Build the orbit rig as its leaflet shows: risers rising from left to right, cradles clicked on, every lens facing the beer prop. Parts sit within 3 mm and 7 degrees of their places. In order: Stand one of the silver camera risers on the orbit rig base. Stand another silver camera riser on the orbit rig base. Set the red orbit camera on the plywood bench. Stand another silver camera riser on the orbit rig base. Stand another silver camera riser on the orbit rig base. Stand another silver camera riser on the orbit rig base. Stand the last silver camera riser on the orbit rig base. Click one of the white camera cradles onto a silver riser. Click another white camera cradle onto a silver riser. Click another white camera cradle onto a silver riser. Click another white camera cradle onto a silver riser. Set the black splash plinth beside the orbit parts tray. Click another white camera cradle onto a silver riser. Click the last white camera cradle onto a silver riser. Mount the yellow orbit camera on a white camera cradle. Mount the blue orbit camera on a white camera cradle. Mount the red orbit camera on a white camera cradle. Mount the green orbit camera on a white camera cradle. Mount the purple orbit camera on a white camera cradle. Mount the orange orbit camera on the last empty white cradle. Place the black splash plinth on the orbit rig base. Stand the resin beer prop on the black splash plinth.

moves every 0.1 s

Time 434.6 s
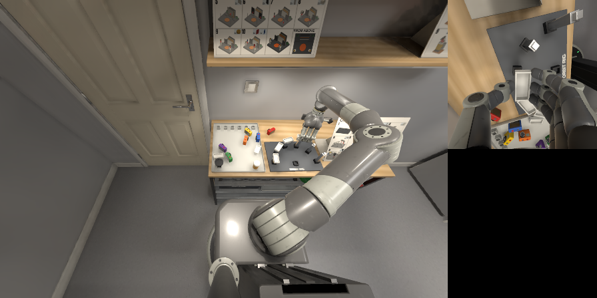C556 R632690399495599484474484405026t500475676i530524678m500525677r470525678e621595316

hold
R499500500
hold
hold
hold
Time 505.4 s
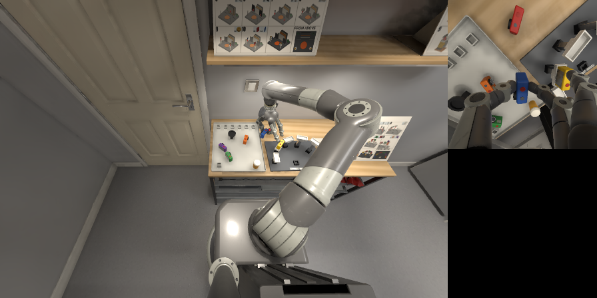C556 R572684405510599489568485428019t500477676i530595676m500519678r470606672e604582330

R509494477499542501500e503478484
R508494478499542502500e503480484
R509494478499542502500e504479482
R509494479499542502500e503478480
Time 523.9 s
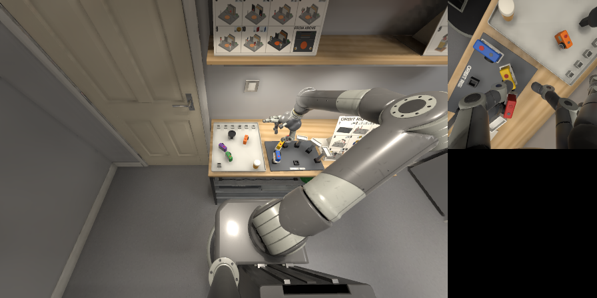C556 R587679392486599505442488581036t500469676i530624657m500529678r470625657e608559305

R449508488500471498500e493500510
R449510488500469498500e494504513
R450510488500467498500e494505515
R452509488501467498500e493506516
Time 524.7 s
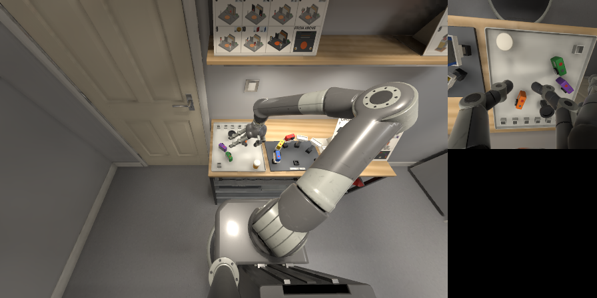C556 R543687381493600497400493494036t500469676i530624657m500529678r470625657e601563319

R450510487502472499500e485511523
R449512487502474500500e482511525
R451515488501478500500e480513526
R459519489501484500500e480515525
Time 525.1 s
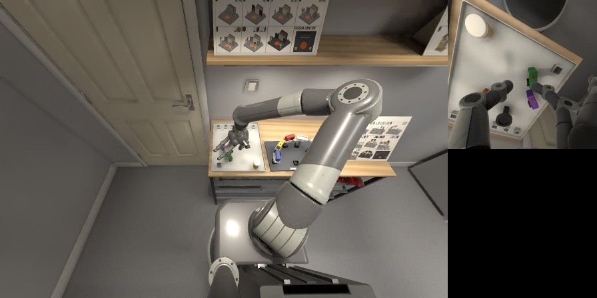C556 R521694375496600497410495457036t500469676i530624657m500529678r470625657e593568330

R470522492501490500500e484515521
R483519496501495501500
R492515498
R498508499
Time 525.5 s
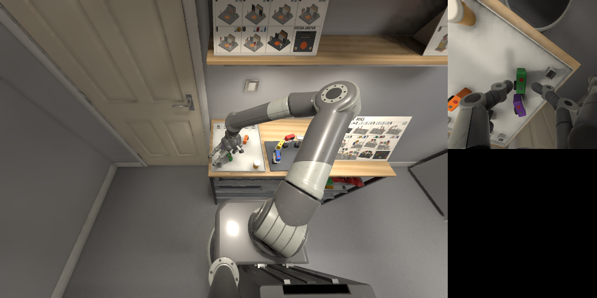C556 R514702373495600497413495451036t500469676i530624657m500529678r470625657e587573337

R499502499500500500500
hold
hold
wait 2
R501506501
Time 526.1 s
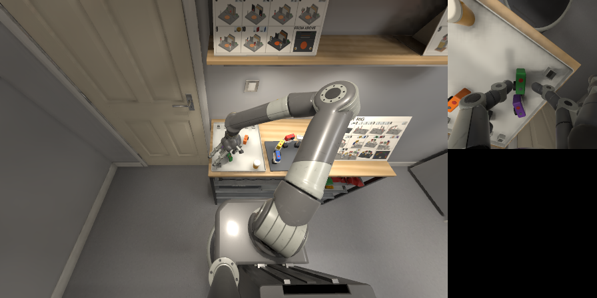C556 R514702373496600497413495451036t500469676i530624657m500529678r470625657e587574338

R501512501
R501515500
R501515500
R501512500
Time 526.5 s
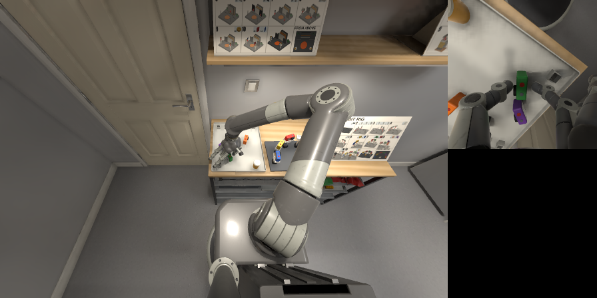C556 R514708373496600497413495451036t500469676i530624657m500529678r470625657e586577340

R500508500
R500505500
hold
hold
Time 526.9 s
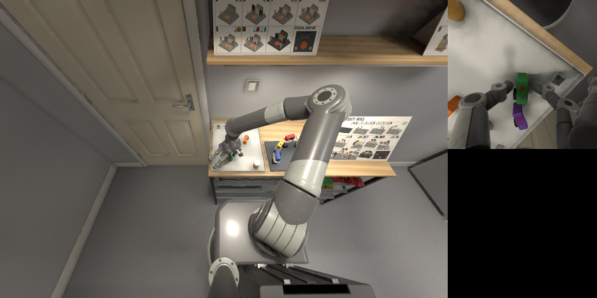C556 R514710373496600497413495451036t500469676i530624657m500529678r470625657e586579341

R500500500t500504500m500496500
Rt500511500m500489500
Rt500505499i500498502m500492498r500498502
Rt500502500i500501500m500498500r500499500
Rt500501500m500499500
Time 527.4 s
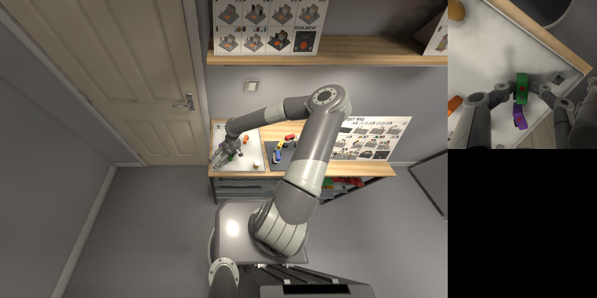C556 R514710373496600497413495451023t500475675i530624657m500521677r470624657e586579341

Rt500509498i500497503m500487497r500498501
Rt500516495i500493506m500476491r500497502
Rt500521491i500493506m500469485r500495504
Rt500519492i500492506m500472486r500495504
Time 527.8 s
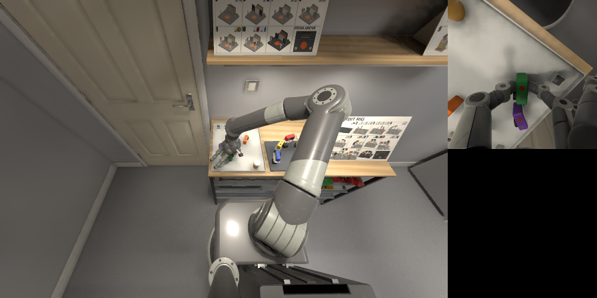C556 R514710373496600497413495451018t500477675i530620661m500519677r470615666e586579341

R500497500i500492506m500472487r500496503
R500493500t500518493i500492506m500473488r500497502
R500489499i500492505m500474488r500497502e504493498
R500487500t500517494i500492505m500474489
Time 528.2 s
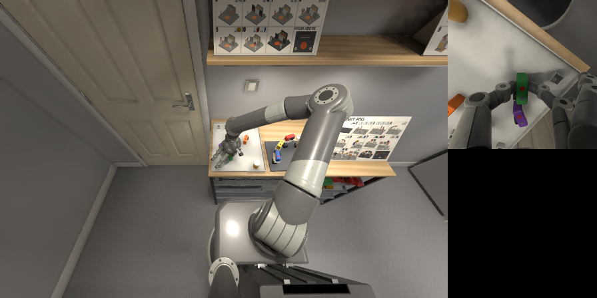C556 R515709373496600497413495451018t500478675i530611668m500519677r470608671e587578340

R500489500i500492505
R500492500i500492505m500475489r500501499
Rt500516494i500492504
Ri500495503m500476490
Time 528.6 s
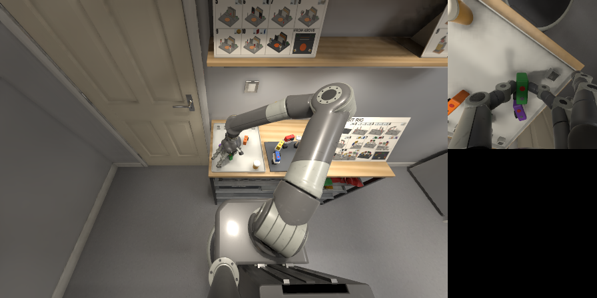C556 R514706373496600497413495451018t500478675i530601674m500519677r470604673e587576339

Rt500515494i500497501
Ri500497501m500477490
R500499500i500498501
Rt500515495i500497501
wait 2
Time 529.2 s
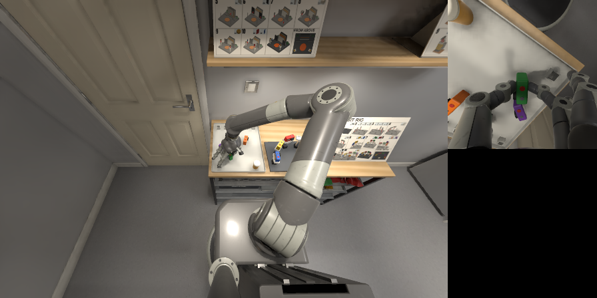C556 R514706373496600497413495451018t500478675i530595676m500519677r470603674e587576339

R507489501500497500500
R516479503500492500500t500514495m500478491e516492486
R530475507500483500500e528497480
R542477510500474500500m500479492e536503476
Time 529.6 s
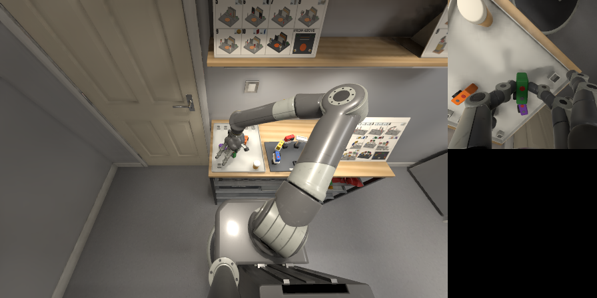C556 R522699375496600497421495439018t500478675i530595676m500519677r470603674e594574334

R547481511500466500500e538510475
R547484511500460500500e536515477
R544486510500457500500e532518479
R542487510500456500500t500513495m500480492e528520481
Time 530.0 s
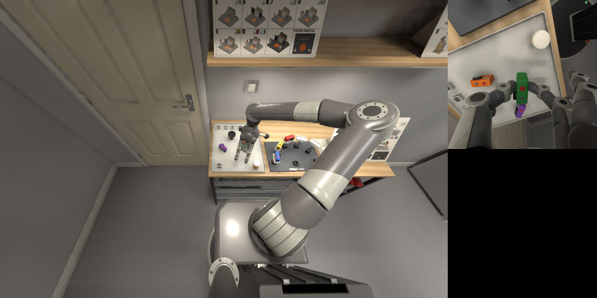C556 R542691380498600496468495405018t500478675i530595676m500519678r470603674e610580323

R541489509499456500500t500512495e524520483
R539489509500457500500m500481492e521520484
R536489509500457500500e519521485
R535489508500456499500e517521486
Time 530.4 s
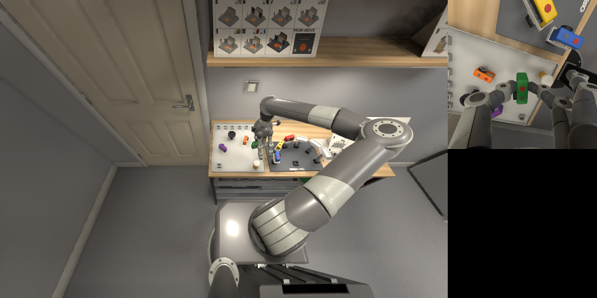C556 R560685384501600495535495407018t500478675i530595676m500519678r470603674e620589315

R535489508500456499500e516521486
R535490508500456500500t500513495m500479491e514522487
R534490507500456500500e513523487
R534489507500457499500e512524487
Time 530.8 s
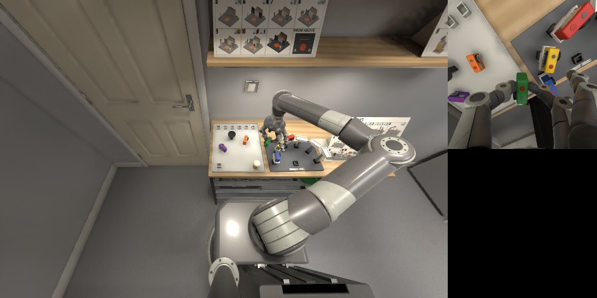C556 R575681387504600496587495451018t500478675i530595676m500519677r470603674e627600308

R535489508500457499500e510523488
R535490508500456499500e509524488
R537489508500456500500e508527489
R538488508500456500500e506528491
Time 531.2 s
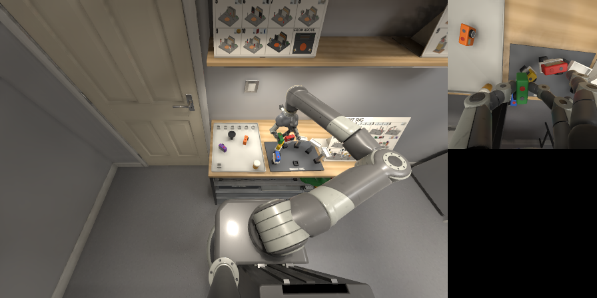C556 R592676391505600500598495517018t500478675i530595676m500519677r470603674e632612303

R539488508500457499500e505524492
R539488509500458499500e502524495
R543487510500459499500e500523498
R546489510500461499500e498523501
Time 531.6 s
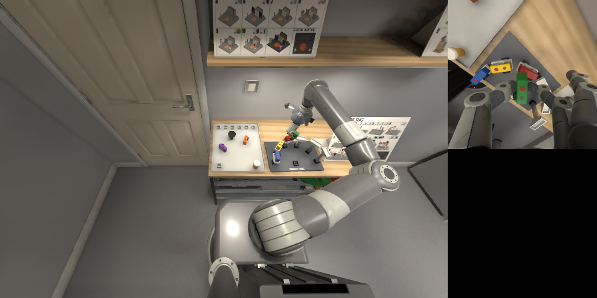C556 R610670395504600503568495574018t500478675i530595676m500519677r470603674e633623300

R545497509500466499500e496526503
R540508509500473499500
R529521507500483498500
R518530505501491498500
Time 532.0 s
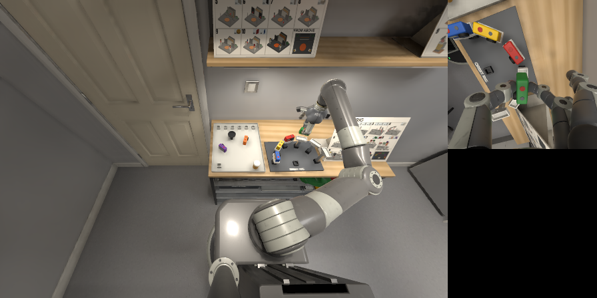C556 R627674399502600505532495595018t500478675i530595676m500519677r470603674e631634302

R508527503501496499500e494526500
R502520501e495519500
R499511500500500499500
R499503500
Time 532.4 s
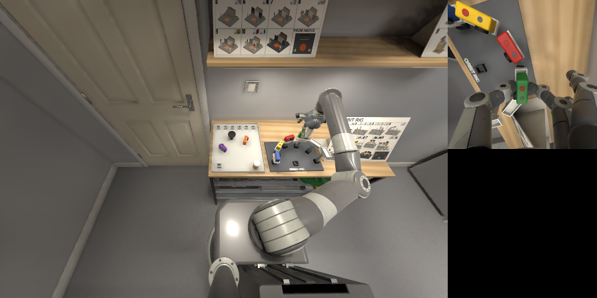C556 R630683399503600505528495596018t500478675i530595676m500519677r470603674e629643301

hold
hold
hold
R498501500501500498500
R498502500501500497500
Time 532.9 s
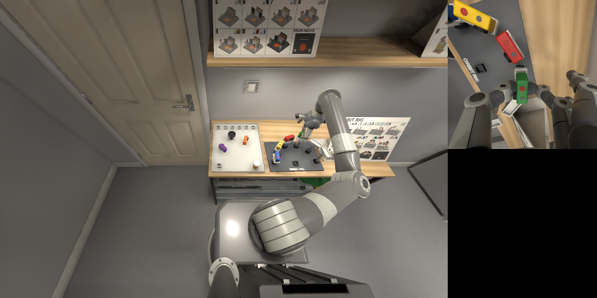C556 R630683400504600506528493596018t500478675i530595676m500519677r470603674e629643301

R499503500500500498500
R500503500
R500504500
R500504500
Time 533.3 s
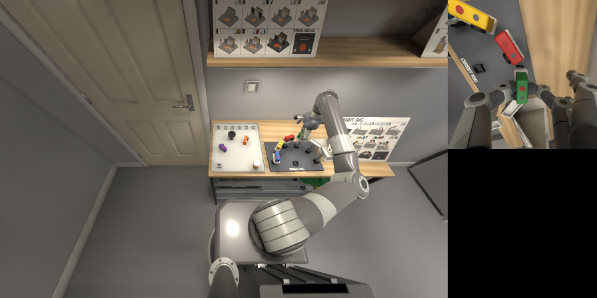C556 R629685400506600506528493596018t500478675i530595676m500519677r470603674e628644301

hold
hold
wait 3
R500502500
R500505500
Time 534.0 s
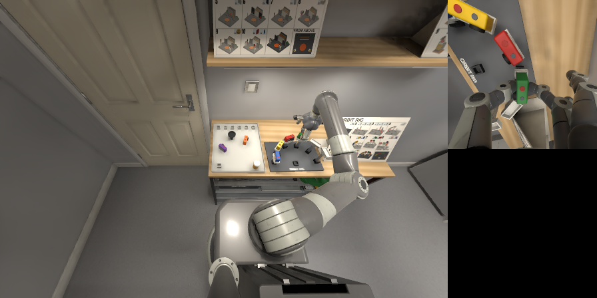C556 R630686400506600506528493596018t500478675i530595676m500519677r470603674e628645301

R500505499
R500503499t500510497m500484494r500504498
Rt500503499m500494498r500502499
Rt500499500m500501500r500499500
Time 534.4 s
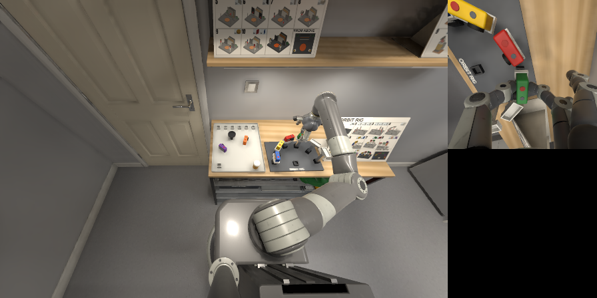C556 R630687400506600506528493596019t500478675i530595676m500519678r470605672e628646301

Rt500498500m500502500r500498501
Rt500496500m500503500
Rt500495500m500504500
Rt500493500i500514492m500507500r500511493
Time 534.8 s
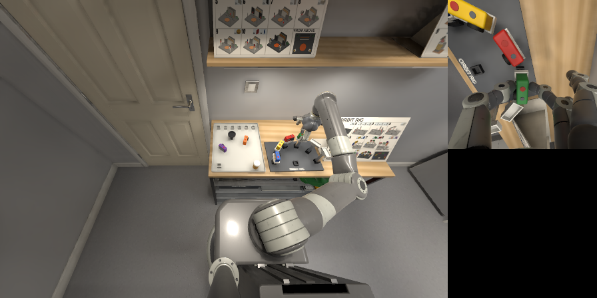C556 R630687400506600506528493596025t500474675i530595676m500523678r470603673e628646301

Rt500495500i500520489r500514491
Ri500522487m500504500r500516489
Ri500517488r500511491
Ri500511491r500509492
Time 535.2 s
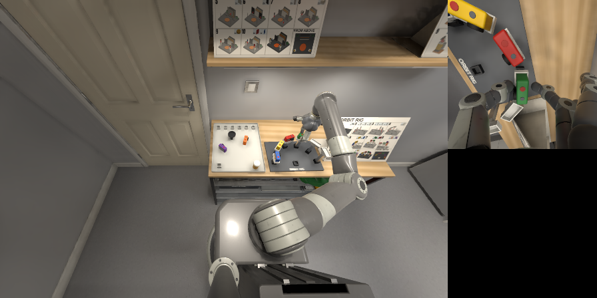C556 R630687400506600506528493596036t500469675i530617664m500528678r470618663e628646301

Ri500507494r500507494
Ri500504496
hold
Ri500502499
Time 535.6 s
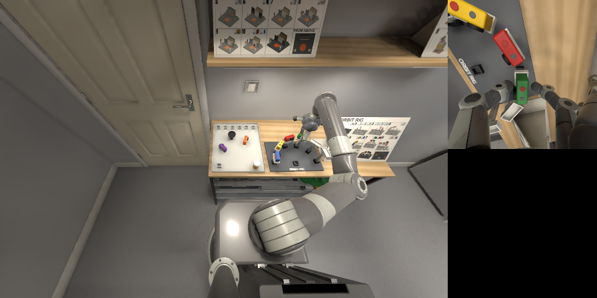C556 R630687400506600506528493596036t500469675i530623657m500528678r470625657e628646301

R499498500
R496489500500502500500e501494503
R490480500500504500500
R476479499500511500500
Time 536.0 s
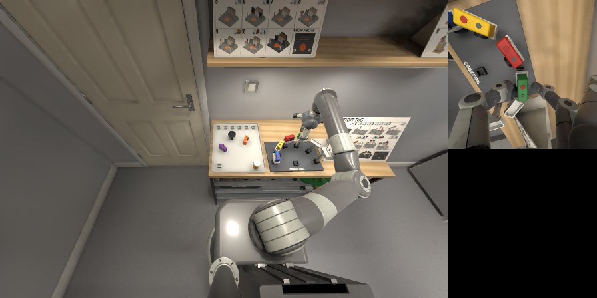C556 R626682400506600506533493594036t500469675i530625657m500529678r470625657e629642301

R462483498500520500500e506472502
R454493497500528500500e503473506
R450501498500534501500e500472511
R452505498500538501500e498472513
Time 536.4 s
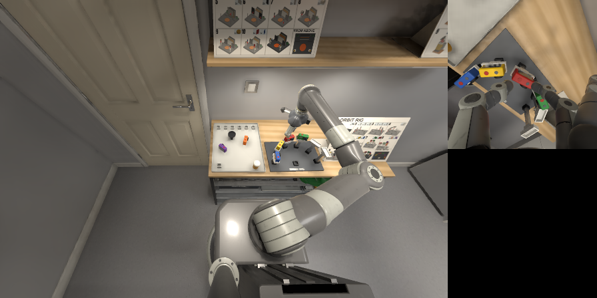C556 R606679398509600503572492569036t500469675i530625657m500529678r470625657e630630304

R454506498499540501500e495473516
R456505498500541501500e493472517
R457505498500542501500e492471518
R458506498500543501500e490471517
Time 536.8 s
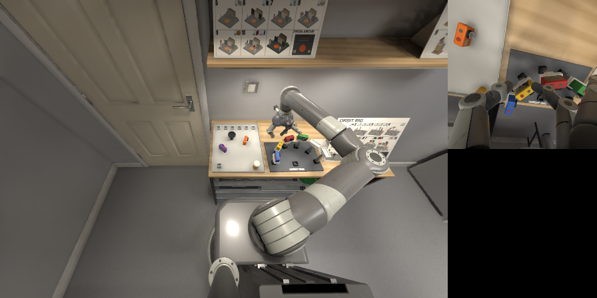C556 R586683397508600497599492512036t500469675i530625657m500529678r470625657e628617311

R458506498500544501500e487472519
R458504499500544501500e486474518
R458504498500544501500e484477519
R457505498500544501500e483478518
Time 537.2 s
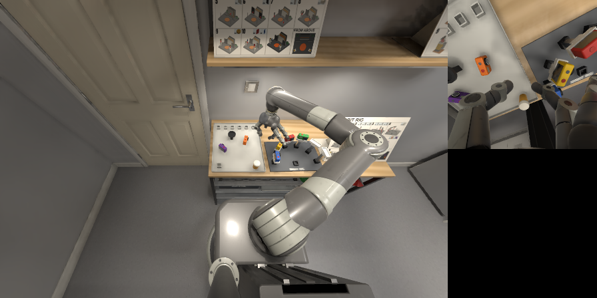C556 R567685396504600492584492446036t500469675i530625657m500529678r470625657e621605320

R456506498500544500500e482478517
R455506498500544500500e481480517
R453505498501544501500e480482517
R452506497501542501500e478482517
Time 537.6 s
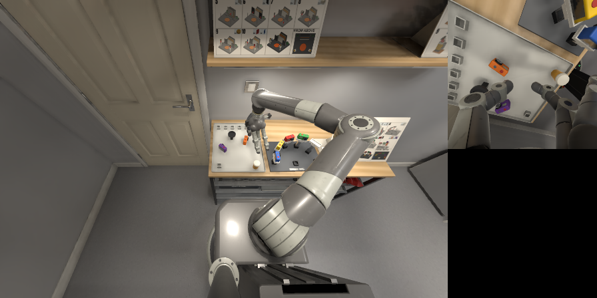C556 R546688395499600492530493405036t500469675i530625657m500529678r470625657e612595328

R450508496500539501500e475483518
R452511497500532501500e474489519
R458514498500523500500e477497518
R470515498500515500500e483502514
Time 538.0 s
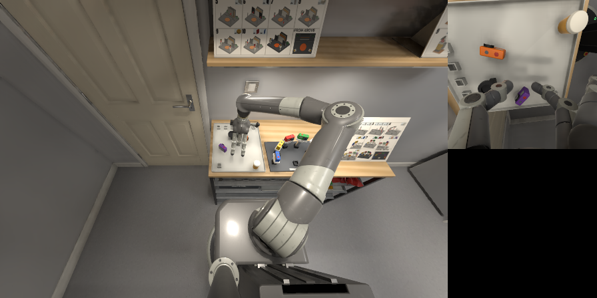C556 R526693394496600493486492401036t500469675i530625657m500529678r470625657e600590336

R483515499500507501500e491507509
R493511500501502501500e498507504
hold
R499501499
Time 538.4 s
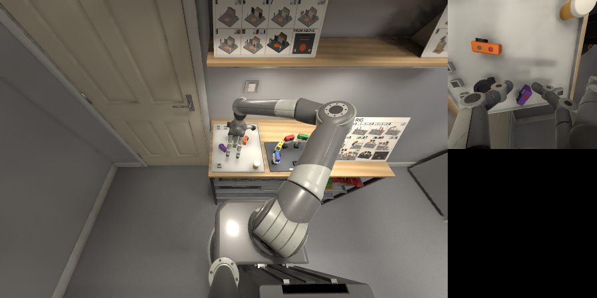C556 R523697394495600494481493402036t500469675i530625657m500529678r470625657e598592339

hold
hold
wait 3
R501500500
hold
